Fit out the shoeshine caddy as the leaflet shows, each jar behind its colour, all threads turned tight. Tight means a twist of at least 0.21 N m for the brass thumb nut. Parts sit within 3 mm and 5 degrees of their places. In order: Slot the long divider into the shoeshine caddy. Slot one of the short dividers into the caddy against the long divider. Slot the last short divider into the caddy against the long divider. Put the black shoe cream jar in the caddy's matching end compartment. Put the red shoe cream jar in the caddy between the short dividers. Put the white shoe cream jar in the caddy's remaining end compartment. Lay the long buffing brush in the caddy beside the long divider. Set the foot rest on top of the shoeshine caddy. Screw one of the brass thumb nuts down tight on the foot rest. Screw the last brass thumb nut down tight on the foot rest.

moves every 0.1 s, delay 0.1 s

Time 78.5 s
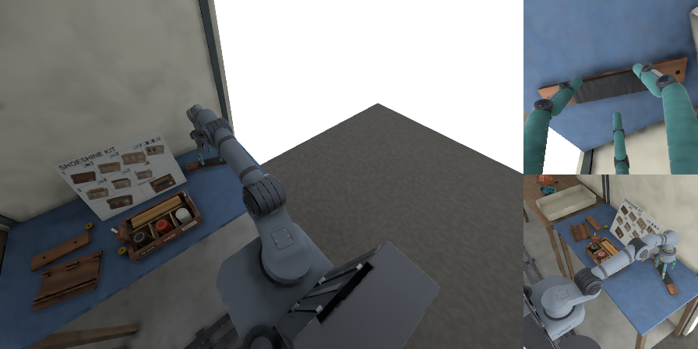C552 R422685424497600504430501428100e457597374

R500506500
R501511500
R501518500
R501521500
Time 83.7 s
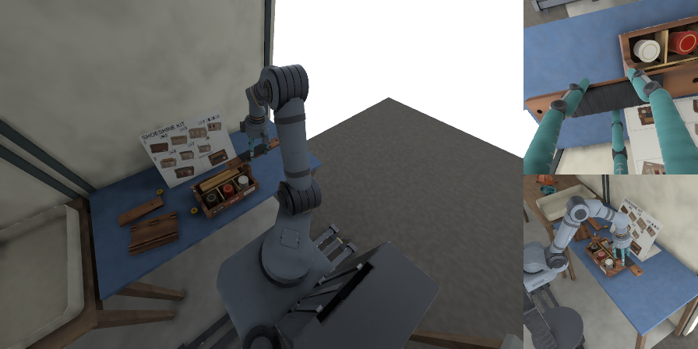C552 R490652402497600503461501408076e513547355

B500561500
B500557499
B501551499
B501544500
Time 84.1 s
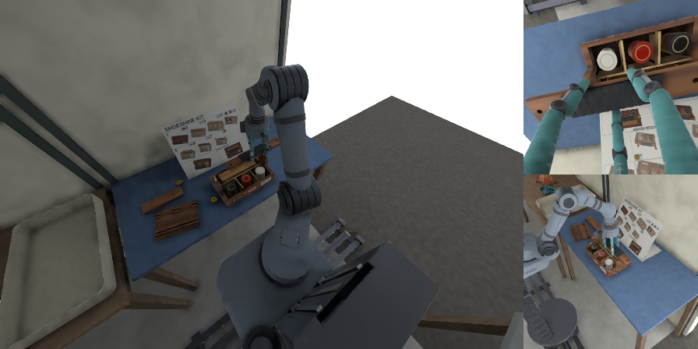C552 R490652402497600503461501408076e513547355

B500536501
B500529500
R502499500 B501521500
R501500501500500501500 B500513500
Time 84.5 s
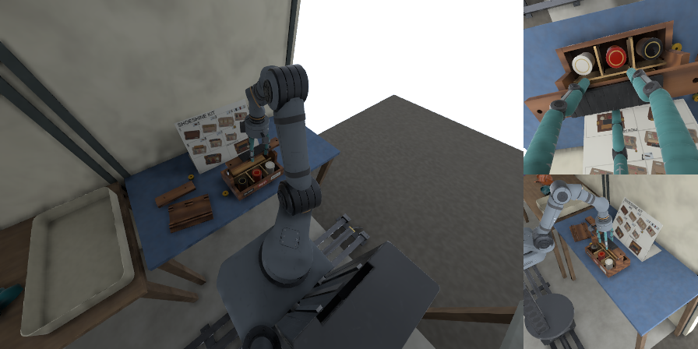C552 R490652402497600503460501408076e511547354

R500500501
hold
hold
hold
